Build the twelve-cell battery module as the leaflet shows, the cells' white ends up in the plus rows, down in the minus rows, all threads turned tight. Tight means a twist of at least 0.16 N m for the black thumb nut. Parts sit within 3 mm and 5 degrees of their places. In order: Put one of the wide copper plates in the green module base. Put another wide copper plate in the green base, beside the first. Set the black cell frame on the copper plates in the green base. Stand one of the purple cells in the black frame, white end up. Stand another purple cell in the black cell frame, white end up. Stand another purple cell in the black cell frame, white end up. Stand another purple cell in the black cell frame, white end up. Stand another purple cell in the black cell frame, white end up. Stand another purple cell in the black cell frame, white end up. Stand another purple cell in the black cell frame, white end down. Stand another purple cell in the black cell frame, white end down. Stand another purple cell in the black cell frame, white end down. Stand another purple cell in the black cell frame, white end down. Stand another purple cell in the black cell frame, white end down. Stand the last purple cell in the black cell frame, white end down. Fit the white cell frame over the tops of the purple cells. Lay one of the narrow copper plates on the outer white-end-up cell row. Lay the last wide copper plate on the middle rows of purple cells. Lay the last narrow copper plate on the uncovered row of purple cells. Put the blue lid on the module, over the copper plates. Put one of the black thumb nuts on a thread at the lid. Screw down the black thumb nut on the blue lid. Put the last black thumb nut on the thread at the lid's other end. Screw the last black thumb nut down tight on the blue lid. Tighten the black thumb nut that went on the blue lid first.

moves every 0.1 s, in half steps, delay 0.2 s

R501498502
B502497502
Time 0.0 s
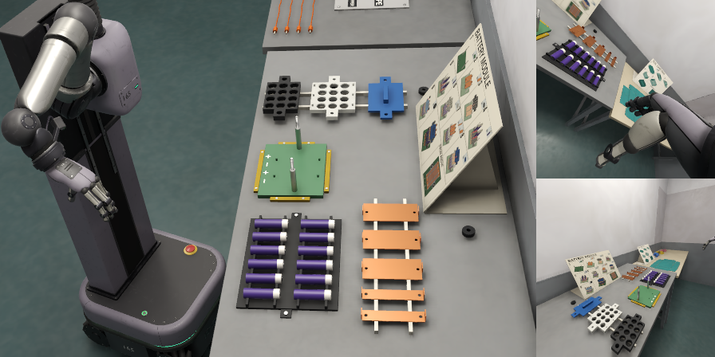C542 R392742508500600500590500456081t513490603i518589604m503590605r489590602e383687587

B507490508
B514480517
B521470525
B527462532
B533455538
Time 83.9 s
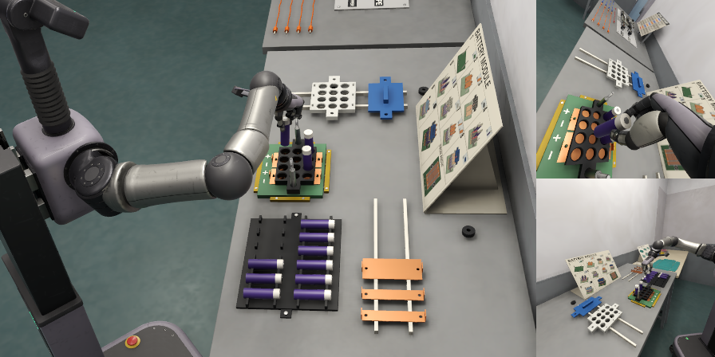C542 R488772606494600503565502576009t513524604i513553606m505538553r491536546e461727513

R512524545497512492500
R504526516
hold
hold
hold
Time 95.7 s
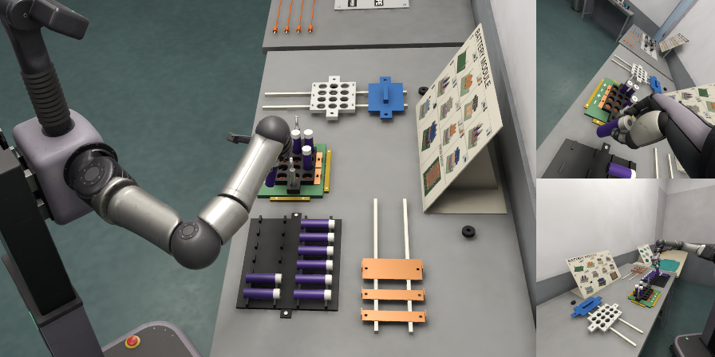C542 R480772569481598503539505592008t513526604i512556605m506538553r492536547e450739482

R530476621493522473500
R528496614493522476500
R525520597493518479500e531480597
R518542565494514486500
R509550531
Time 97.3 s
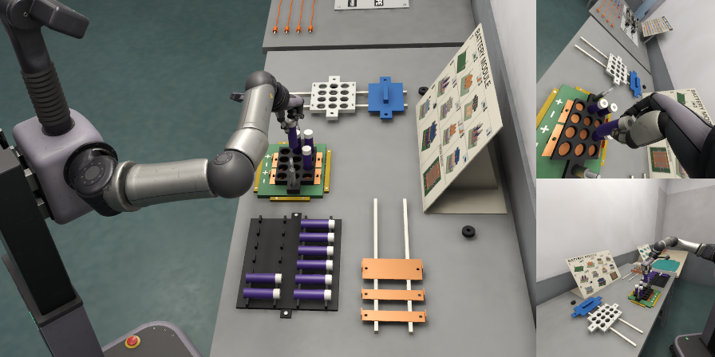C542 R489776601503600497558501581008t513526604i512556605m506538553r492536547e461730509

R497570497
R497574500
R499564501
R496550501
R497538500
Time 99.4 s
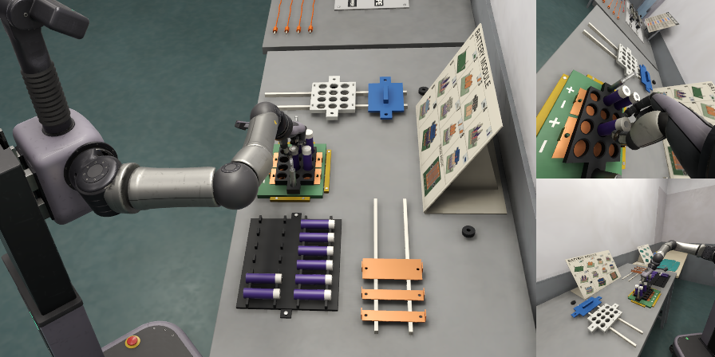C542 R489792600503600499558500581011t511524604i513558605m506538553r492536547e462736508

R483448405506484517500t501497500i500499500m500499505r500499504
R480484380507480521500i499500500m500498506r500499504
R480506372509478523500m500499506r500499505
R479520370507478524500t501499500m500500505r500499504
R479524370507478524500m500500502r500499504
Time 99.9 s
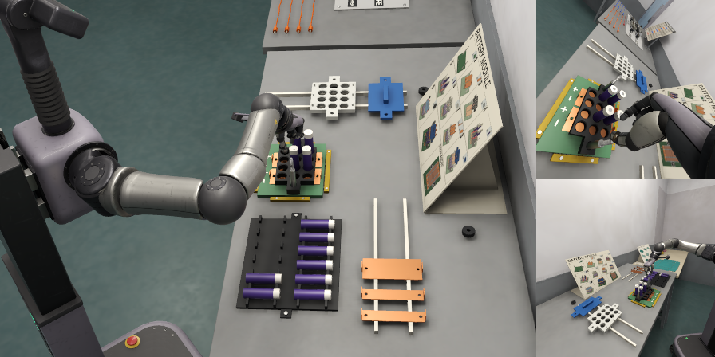C542 R486780584493600502550501587012t512522604i513557605m506536558r492535551e454737488

R479526370506478523500m500500502
R480526369506478523500
R480526369507478524500
R480524369507478524500
R479524370507478524500
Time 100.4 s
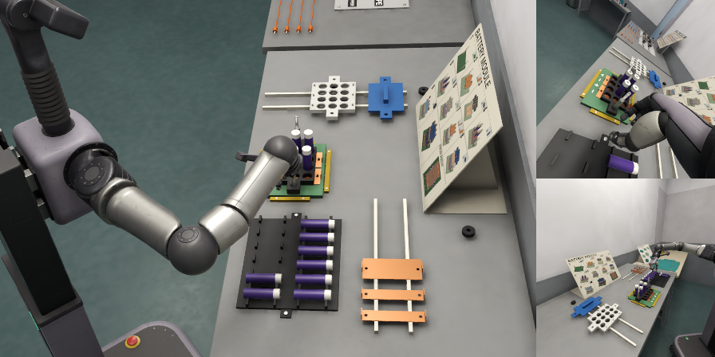C542 R482785556476597506535503594013t512521604i512557605m506536562r492534555e440746471

R480524369507478524500
R480526369507478524500e460512475
R480530372506478523500
R483548388506480520500
R486564408504484516500
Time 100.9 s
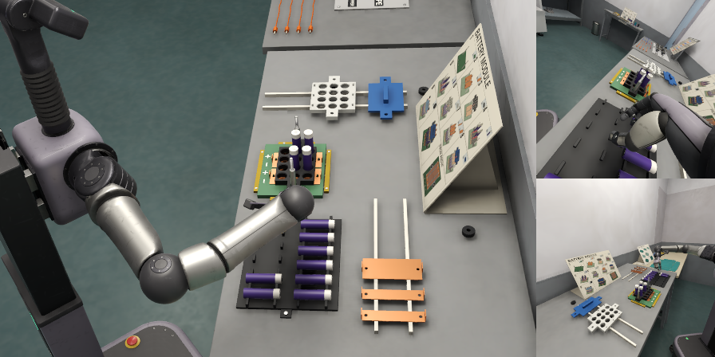C542 R477790528459591507519501598013t512521604i512557605m506536562r492534555e429751463

R491572444503490511500
R495564473500494506500
R499542493
hold
hold
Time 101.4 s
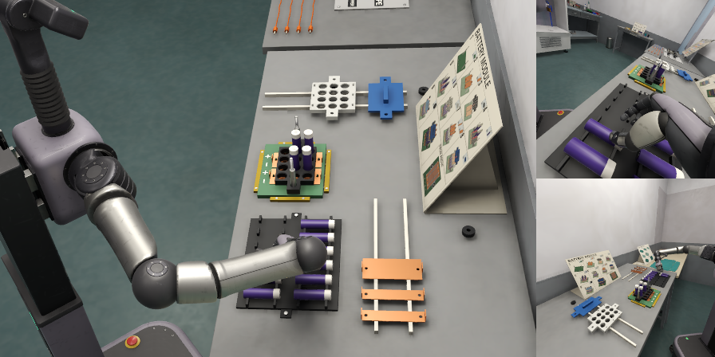C542 R475803512450587506510499599013t512521604i512557605m506536562r492534555e429751463

hold
hold
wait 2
R499512501t500497500i500504500
R499528501499500501500
R499538501t500497500
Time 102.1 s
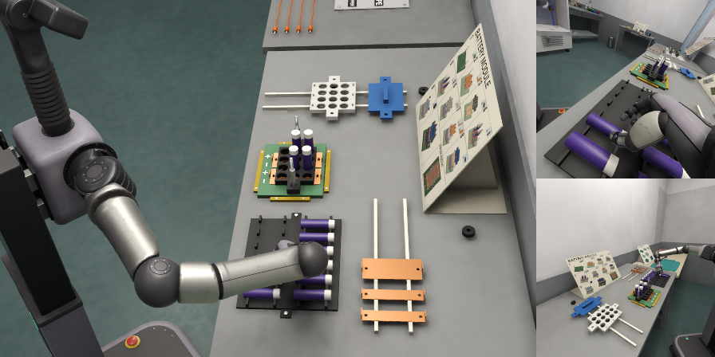C542 R475804512451587505510499600014t512520604i512558605m506536562r492534555e429751463

R500538503
R499526501
R499514501
hold
hold
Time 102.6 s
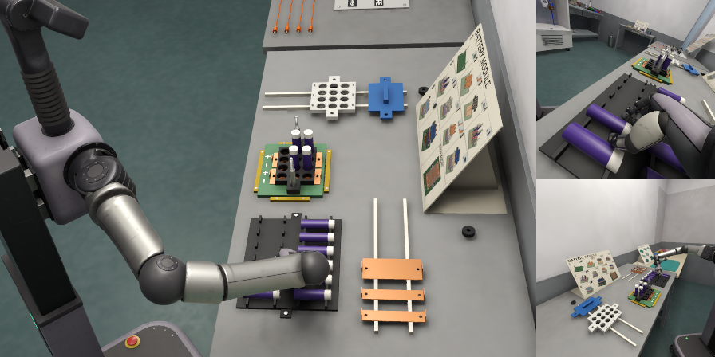C542 R475811512450586505510500600018t512518604i512561605m506536562r492534555e431751464

hold
Rt500505500i500496500
hold
Rt500505500
Rt500504500i500496500
Rt500504500
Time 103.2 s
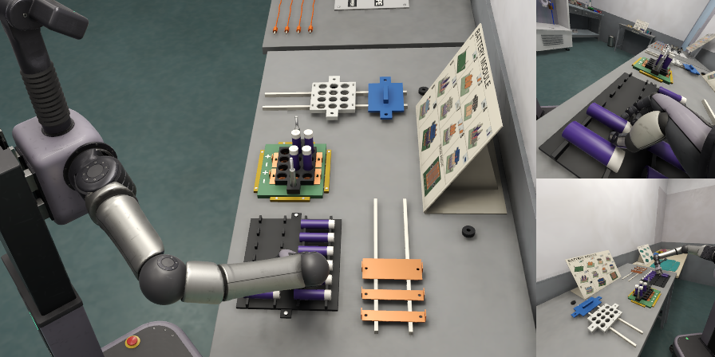C542 R475811512450586505510500600013t512522604i513558605m506536562r492534555e431751465

Ri500496500
Rt500501500i500499500
Rt500502499i500498499m500501499r500500499
R497492503t501504499i501497499m500501498r500500498
R492480503
R482462504r500501498
R468448505m500500499
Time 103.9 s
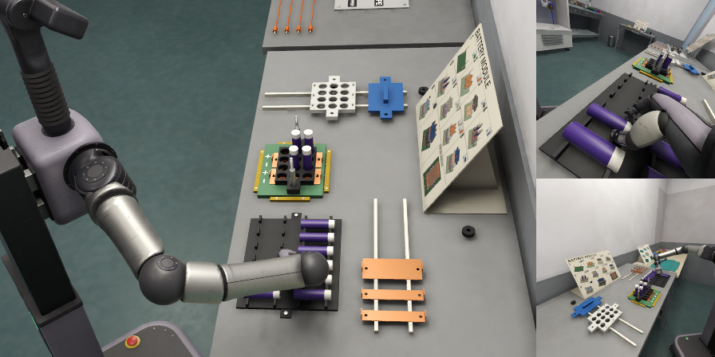C542 R474810512450586505510500600010t513524604i513556605m506537560r492534554e430751464

R458446506t500503500
R451452505
R459466505
R475480503
hold
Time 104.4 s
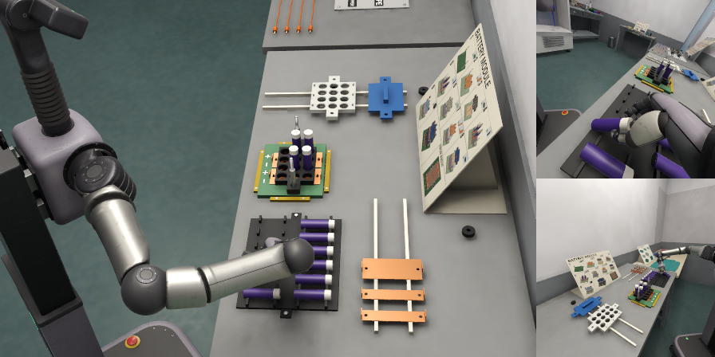C542 R466801513450587505510500600010t512524605i513556605m506537559r492535553e421753460

R497498503
hold
hold
Rt501507498i500493499m500500499r500500499
R500496503t501510497i501490498m500500497r500500498
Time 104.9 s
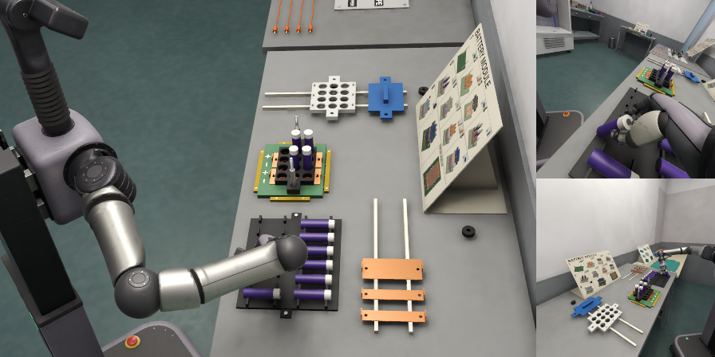C542 R465800513450586505510500600010t512524605i513556605m506537559r492535553e420753459

R500476506t501510497r500500498
R502456513499502499500t501510497i501489497m500500497r500500498
R505446547497506494500r500500498
R511450583496512487500m500500498r500500498
R517456617494516483500i502490497m500500498r500501498
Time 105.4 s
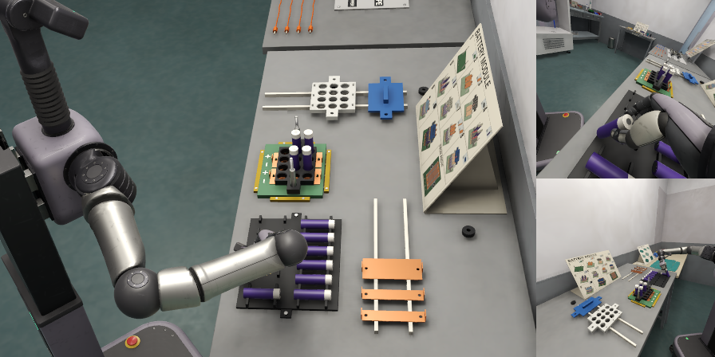C542 R465794515451587505511501599008t513525604i512555605m506537556r492535550e420753459

R520462631493518482500
R520466637493518482500
R520468637493520482500m500501499r500501499
R520466637494520480500
R520466637494520480500
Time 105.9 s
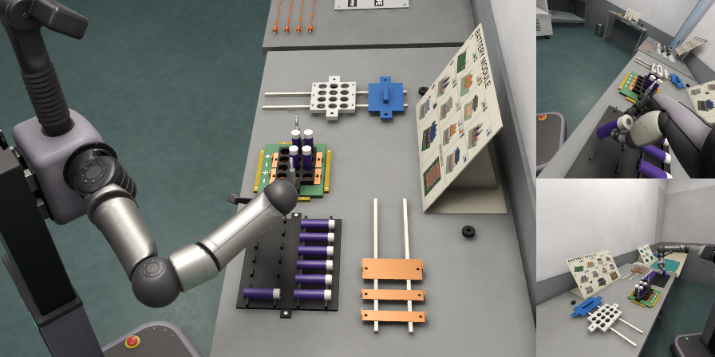C542 R470787542463593505523504597008t513525604i513555605m506537554r492536548e431749464

R520466637494518480500
R520468637494518480500
R518468638494520480500
R518468638494520480500
R518466638494520480500e569458610
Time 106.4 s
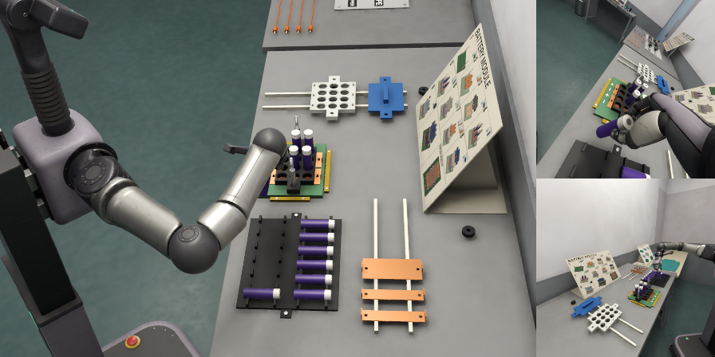C542 R475780571477597504537505593009t513525604i513555605m506538553r492536547e448741479

R520466637494520480500
R520468637494520480500
R520468637494520480500
R520470634494518480500
R517478626494518483500
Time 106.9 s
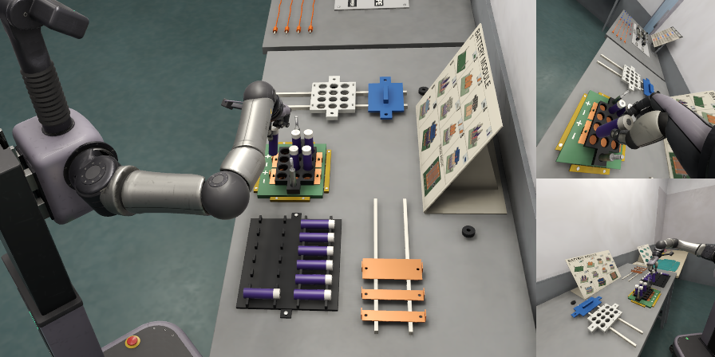C542 R480774600490600501551504586009t513525604i513555605m506538553r492536547e461732505

R512502590496512487500
R506524554497508492500e505504558
R503528520
hold
hold
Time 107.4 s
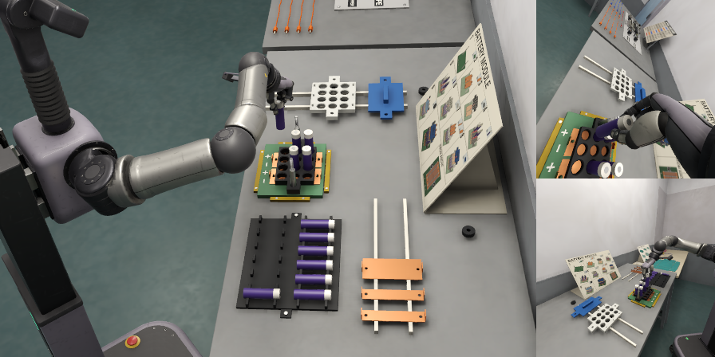C542 R483775618498600498558502582009t513525604i513555605m506538553r492536547e463728524

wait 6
R497498500
hold
hold
R499506499504500496500
R499518496507500496500
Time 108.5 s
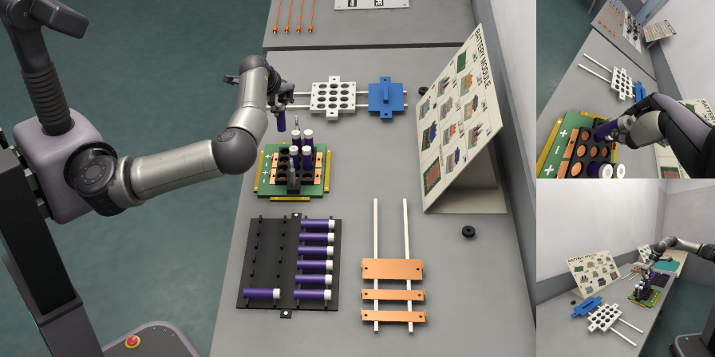C542 R483775618499600499558502581009t513525604i513555605m506538553r492536547e463728524

R500544494507500496500t502511497
R499568496
R499578499
R496572501
R496556501e504526504
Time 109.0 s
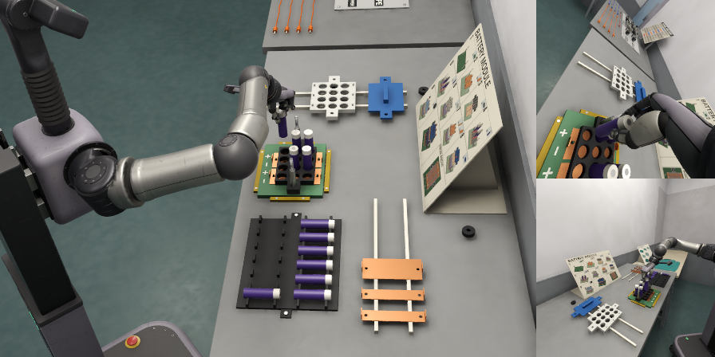C542 R483783617501600502558498581009t513525604i513555605m506538553r492536547e464732522

R496544501e504526504
R497536500
R499530501
R497520500
hold
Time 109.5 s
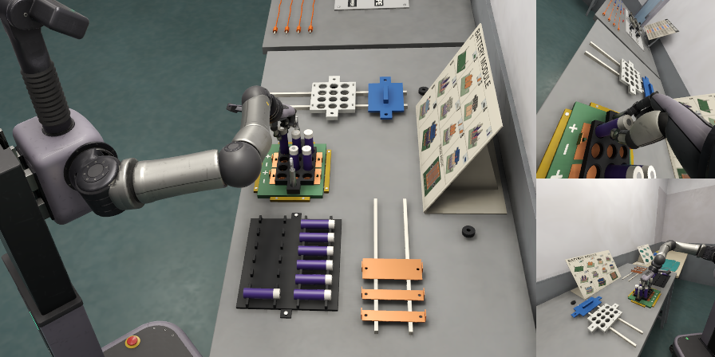C542 R483795617501600502558498581009t513525605i513555605m506538553r492536547e464737523

hold
hold
Rt501508498i501493498
Rt500503499i500498499
Rt500499500i500501500
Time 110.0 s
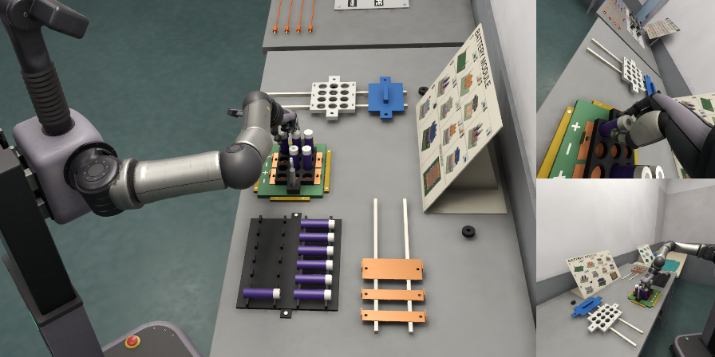C542 R483797617501600502558497581009t513525605i513555605m506538553r492536547e464738523

Rt500498500i500502500
R499494501t500498500
R499478501
R499456499
R496428484501498501500
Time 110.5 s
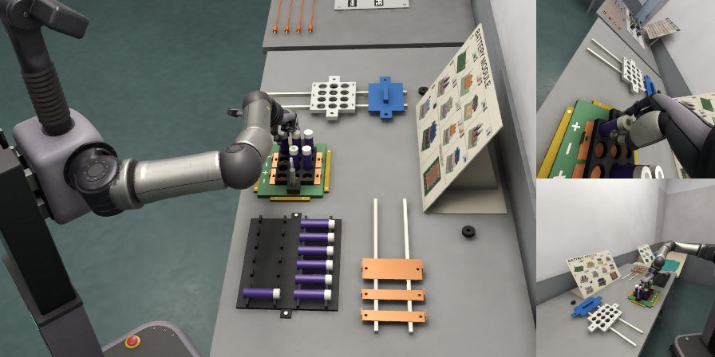C542 R483796617501600502558498581013t513523605i513558605m506538553r492536547e464737523

R494412463501496504500
R492430428503492508500t500499500m500500501r500500501
R490460398503486514500i500499500m500499504r500499504e482508390
R489488377504484516500m500500505e473530373
R489498369506482517500m499500505r500499504
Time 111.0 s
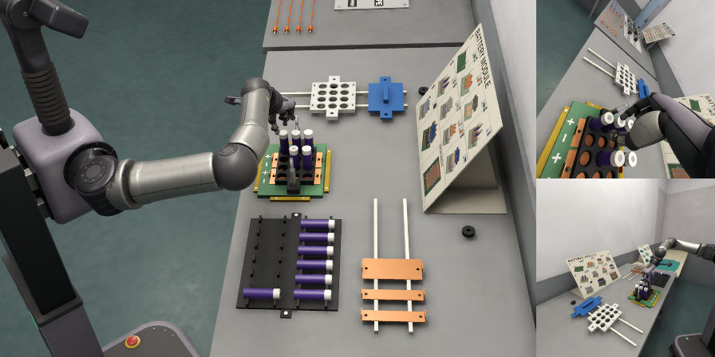C542 R482783607497600504555498584013t513522605i513558605m506538554r492536548e462732511

R489504366504482516500m499500505r500499504
R489504369504482518500i500501500m500499503r500499504
R489506369504482518500m500499503r500499503
R489510369504482518500
R489512369504482516500
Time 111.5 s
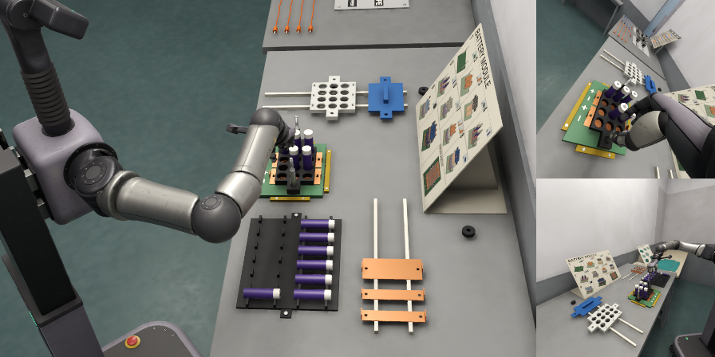C542 R480783578484598507543501590013t513522605i513558605m505537561r492534555e452740484

R489516369503482517500
R490518370503484517500
R490522370504484518500
R490524370504482518500
R490528370504482518500
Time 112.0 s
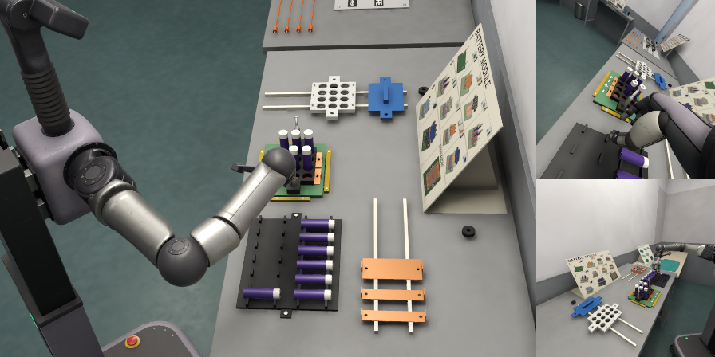C542 R477786550472596508532502595013t513522605i513558605m505536562r492534555e436747468

R490530370503482517500
R492532371504484516500
R492532371504482516500
R492534371503484517500
R492538380503484517500
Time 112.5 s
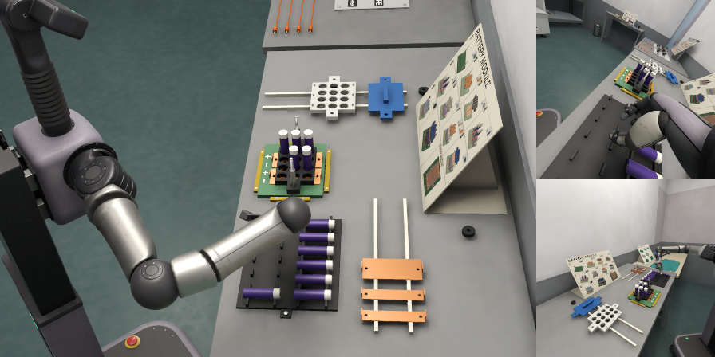C542 R475792522459591508519500598013t513522605i513558605m505536562r492534555e425752462

R492544391502486516500
R494550427502490510500
R497550460500494506500
R498536490
R500518500
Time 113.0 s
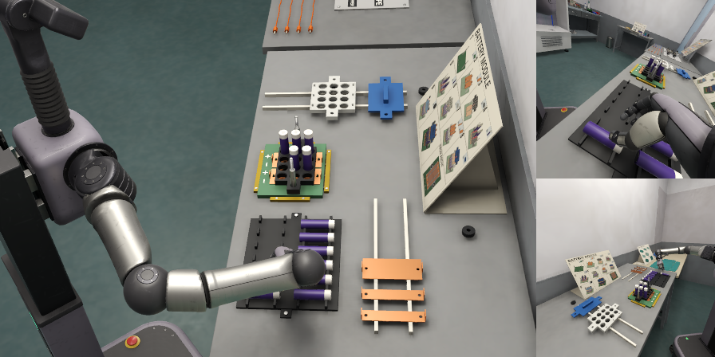C542 R473801502451587506511499599013t513522605i513558605m505536562r492534555e424753461

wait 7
R500500503
hold
hold
hold
R499512501t500496500i500503500
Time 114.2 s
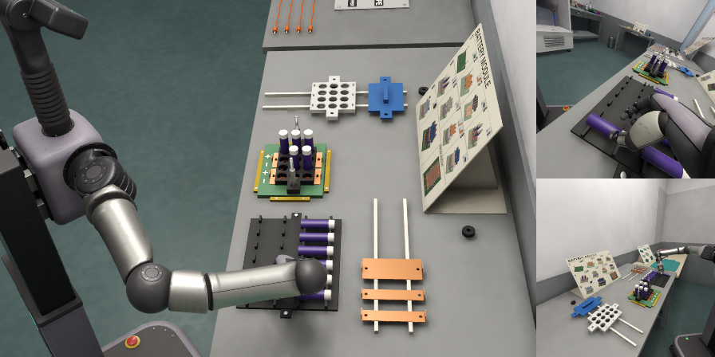C542 R474804502450587506510499599013t513522605i513558605m505536562r492534555e425753462

R500528503
R500540503
R501540501499498499500
R499526501
R499512501
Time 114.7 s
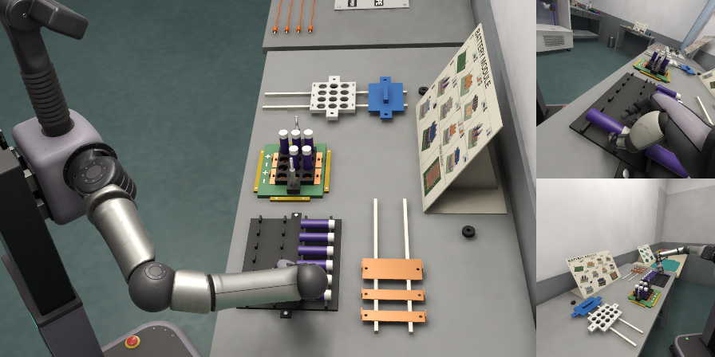C542 R474810502450587505510500600018t513518605i513561605m505536562r492534555e427752462

R499502501
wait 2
Rt500506500i500496500
hold
Rt500506500
Rt500505500i500496500
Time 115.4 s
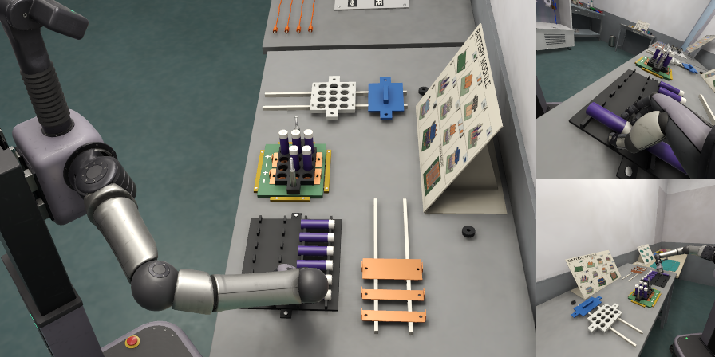C542 R474811502451587505509500600015t513520605i513559605m505536562r492534555e427752463

Rt500504500
Rt500499500i500496500
Rt500503499i500498499
Rm500500498r500500498
R496492501t500506499i500498500
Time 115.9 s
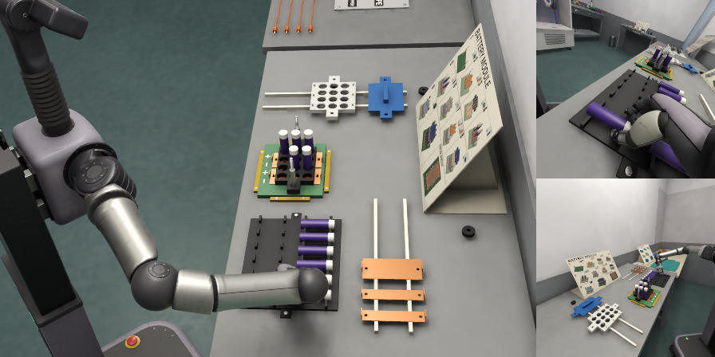C542 R474811502451587505509500600010t513523605i513556606m505536562r492534555e427752463

R492480503t500505499i500497500m500500498r500500498
R482462504t500504499e480496489
R469450506m500500499
R458446506
R451452505
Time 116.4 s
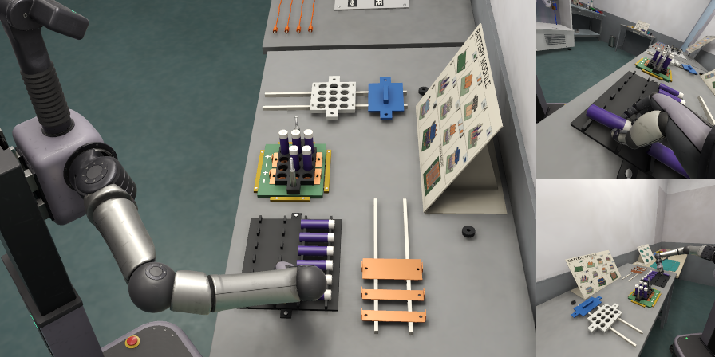C542 R472808502451587505509500600009t512525604i513557606m505536560r492534553e424752461

R458466503
R475482503
R489492503
hold
R500498503
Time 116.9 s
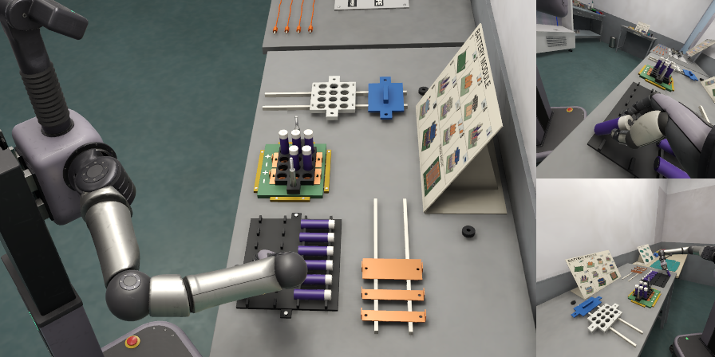C542 R464800503451587505509500600009t512525604i513557606m505536559r492534553e416753458

hold
Rt501507499i501492498m500500499r500500499
Rt501510498i501489497m500500497r500500498
R500488503r500500498
R500468506500502500500t501511497i501489497m500500497r500500498
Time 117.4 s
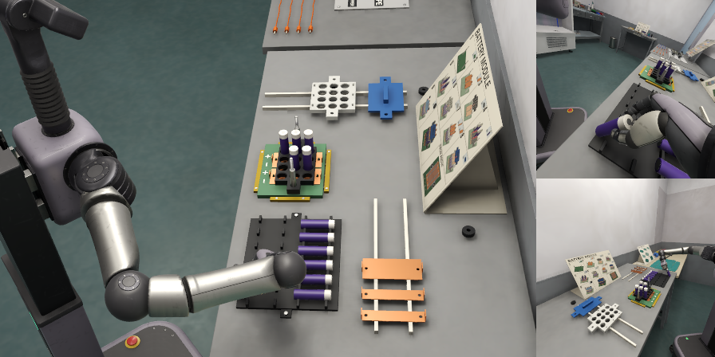C542 R464800503451587505509500600008t512525605i513556605m505537559r492534553e416753458

R503450525497504497500m500500497r500500498
R508446561497510492500i502489497r500500498
R512452596494514486500m500501498r500500498
R517460617494518483500
R520464626493518482500
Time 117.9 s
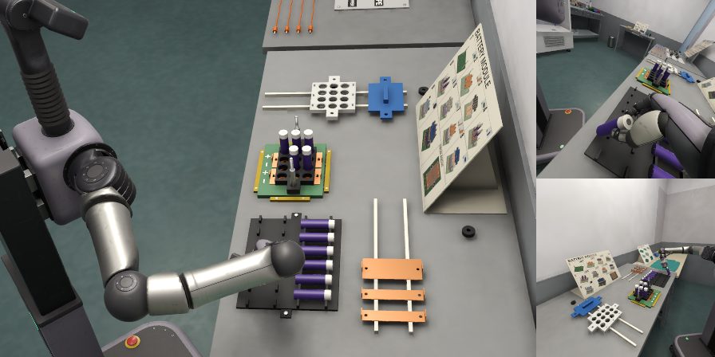C542 R465793508453588505513501599008t512526605i513556605m505537554r492534549e416752458

R520466628494520480500m500501499r500501499
R520466631494520480500
R520466631496520479500
R518466633496520479500
R518466630496520479500t502510497r499501499
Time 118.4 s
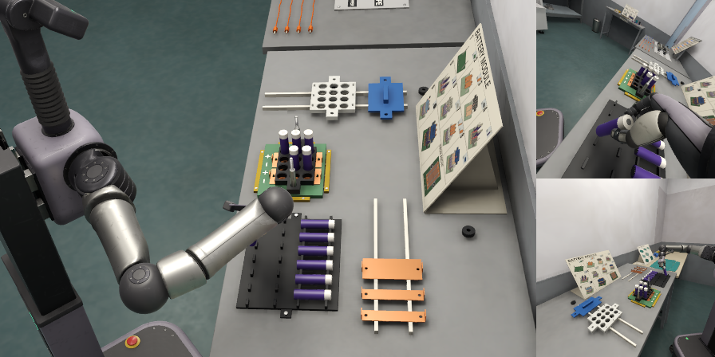C542 R470785535466594506526504596009t512526605i513556605m505538553r492535548e426750462

R518466630494520480500
R520466631494520480500
R518468633494520480500
R518468633496520479500
R520468631496520479500
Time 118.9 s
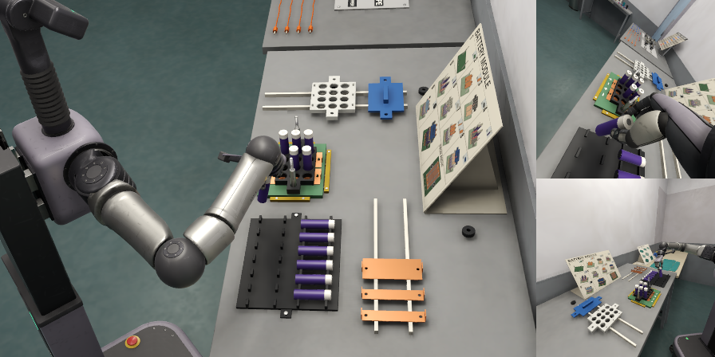C542 R474779563481598505540503591009t513526605i513556605m505538553r491536547e444744475

R518468630496520479500
R520470628494518480500
R517474626494518480500
R515490604494516483500e536474603
R509514568
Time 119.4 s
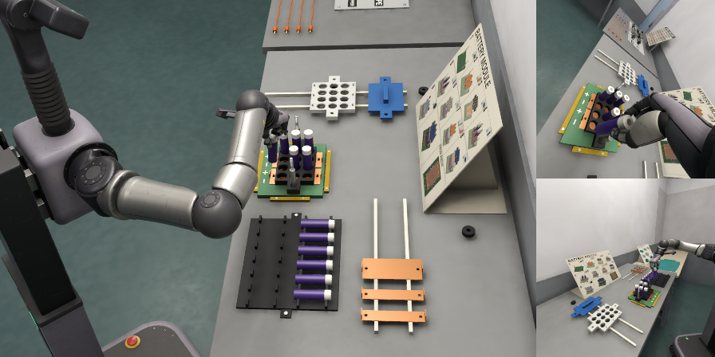C542 R479772590496600502553501585009t513526605i513556605m505538553r491536547e459734498

R505528532499506493500
R502522510
R499510501
hold
Rt500510497
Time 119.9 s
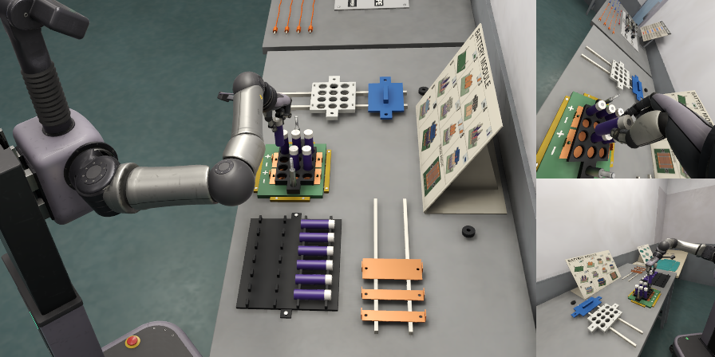C542 R481775601502600500558499581009t513526605i513556605m505538553r491536547e462733507

hold
hold
hold
hold
hold
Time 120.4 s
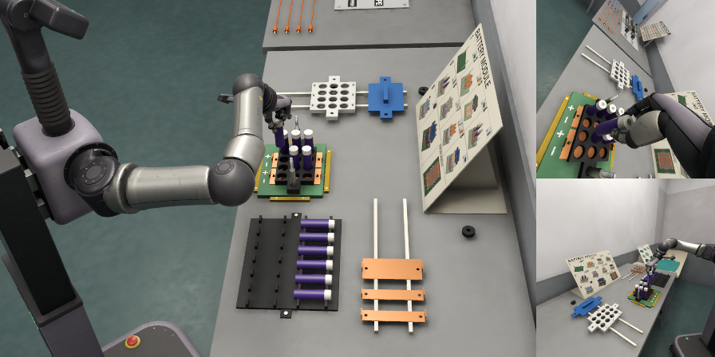C542 R481775601503600500558498581009t513526605i513556605m505538553r491536547e462733507

hold
R497498500
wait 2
R496510499499500499500
R496528499497500497500
R496554499
R499570499497500497500
R497574500
R497564500
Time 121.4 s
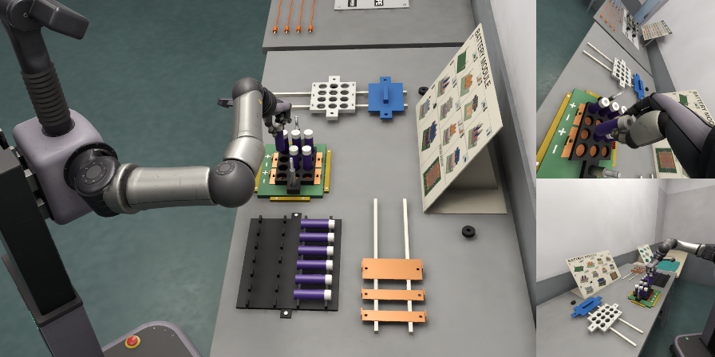C542 R481781601504600499558499581009t513526605i513556605m505538553r491536547e462735507

R496550501
R497540500e503522500
R497532500
R499528501
R499518501
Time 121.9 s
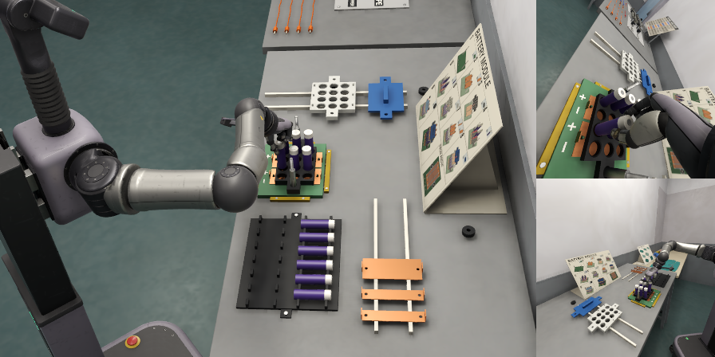C542 R481794601504600498558499582009t513526605i513556605m505538553r491536547e463740508

R497510500
hold
hold
hold
Rt500508498i501492498
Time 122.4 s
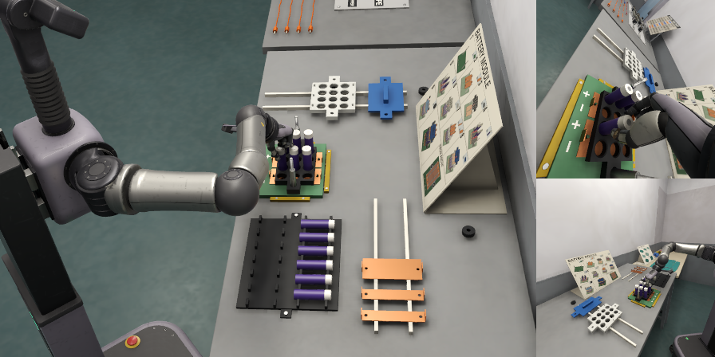C542 R481797601504600498558499581009t513526605i513556605m505538553r491536547e463741508

Rt500503499i500497499
Rt500499500i500501500
Rt500498500i500502500
Rt500498500i500502500
Rt500498500
R499494501
R499476501
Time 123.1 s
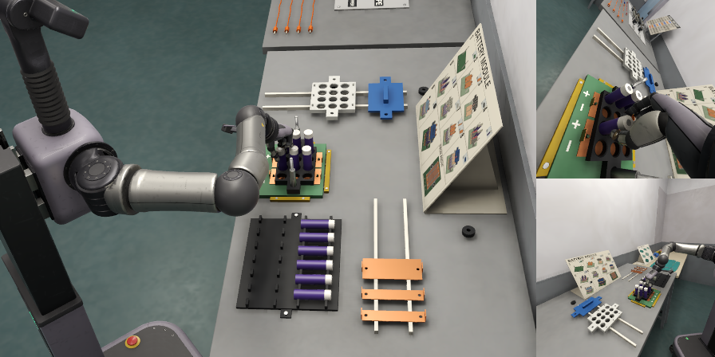C542 R481797601504600498558499581012t512523605i513559605m505538553r491536547e463741508

R500452497
R504432476497492494500
R511426449494484486500
R519436418491474477500t500498500m500499501r500499501
R524452398488470472500i500499500m500499505r500499504
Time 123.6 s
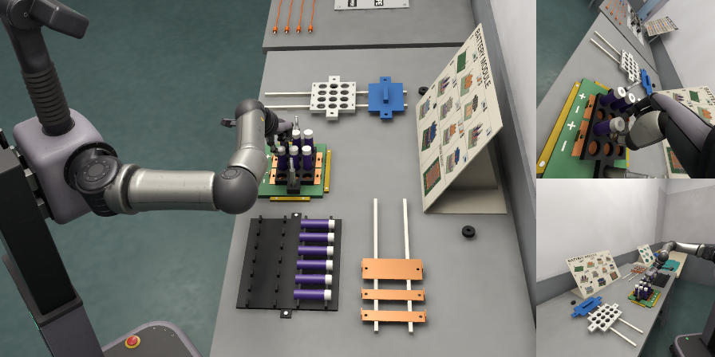C542 R482789599506600498556499583014t512522605i513559605m505538553r491536547e461737504

R529470388487466470500t500499500m500498506r500500505
R530482387487466470500i500499500m500499506r500500505
R530494387487464470500m500500505r501499504
R530508387487466468500r501499503
R529530388487466468500r500499502
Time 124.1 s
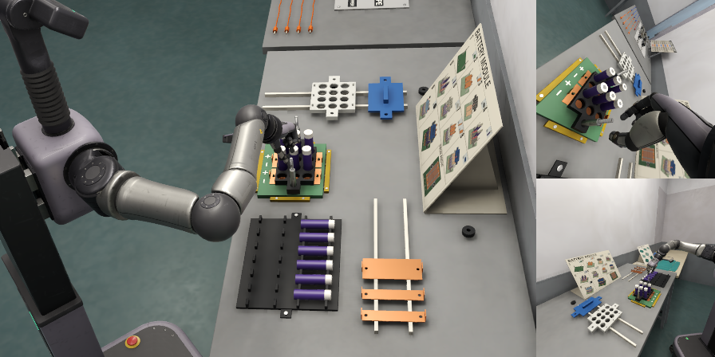C542 R489780576527596494535496594014t512521605i513558605m505536559r491535552e451740482

R527556395487468470500m500500501
R520586419490476479500r500500501
R514604446494484486500
R507600473496492493500
R501580490
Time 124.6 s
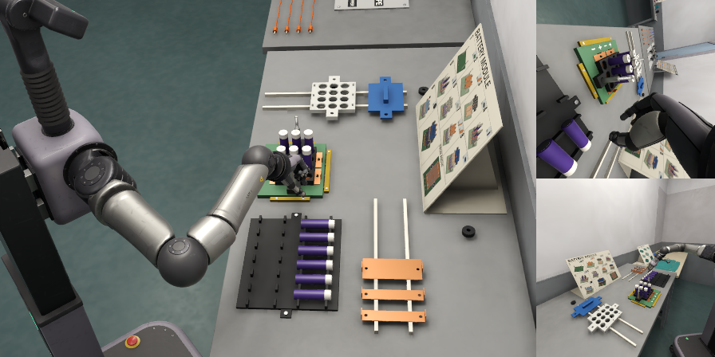C542 R495791554548588495512499599014t512521605i513558605m505536562r491534555e437748469

R499546499
R497520503
R499504501
hold
hold
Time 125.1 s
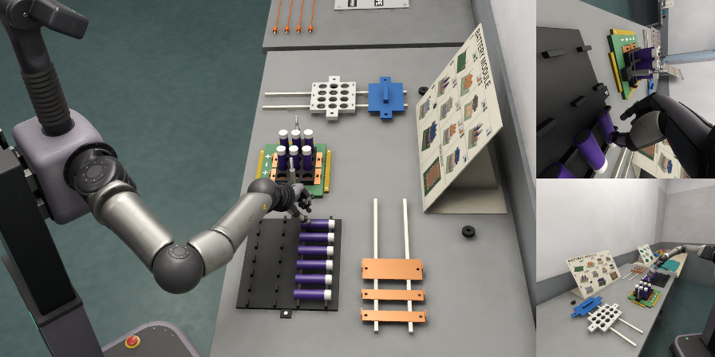C542 R496804552550587495510500600014t512521605i513558605m505536562r492534555e437749469

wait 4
R500500503
hold
hold
hold
R500514503t500497500i500503500
R503528503500498500500
R503540503
